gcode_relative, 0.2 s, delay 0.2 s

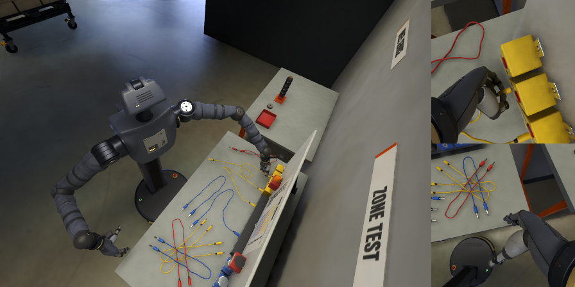R 345 -385 138, -27 58 -77, 85 -23 -48, 96, tips 15 -12 123, 21 106 124, 4 106 125, -13 107 122, -28 104 102. L 597 538 54, 55 -46 -70, 19 -74 64, 1, tips 16 -35 106, 18 -57 108, 7 -45 63, -10 -43 56, -22 -42 51. Base. Camera 712 -247 1311, -36 45 -82, 67 74 11

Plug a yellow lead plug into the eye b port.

T2 G91 G1 X0.6 Y-0.3 Z0.4 A0.0 B0.0 C0.0 S0.1
